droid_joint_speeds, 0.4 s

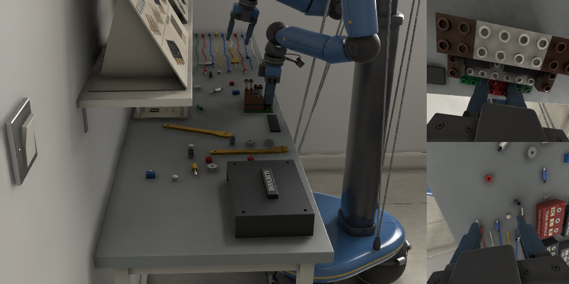R joints 5 -24 138 0 -99 -95, 323 -236 939, 25 -2 -97, 97 1 25, 60. L joints -51 -21 114 -4 -88 46, 240 43 807, 10 -1 -99, -9 -100 0, 30. Torso joints 741. Base. Camera 505 1878 1505, -4 -91 -42, -100 5 -1

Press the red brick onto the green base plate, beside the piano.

[-0.01, -0.01, 0.01, 0.00, 0.01, 0.00, 0.36, 0.00, -0.01, 0.05, 0.00, -0.04, 0.00, 0.56, 0.001, 0.000, 0.000, 0.000]
